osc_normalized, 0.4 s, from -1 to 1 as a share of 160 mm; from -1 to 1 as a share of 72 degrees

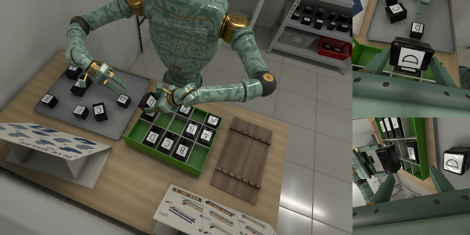R 507 -140 155, 0 81 -59, 0 -59 -81, 72. L 516 18 158, -1 -76 -65, -100 2 -1, 84. Base. Camera 937 265 880, -47 -15 -87, -37 93 4

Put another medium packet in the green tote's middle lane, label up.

[-0.041, -0.054, -0.164, -0.341, -0.003, -0.002, -0.30, -0.019, 0.157, -0.136, 0.325, -0.010, -0.010, -0.47, 0.000, 0.000, 0.000]
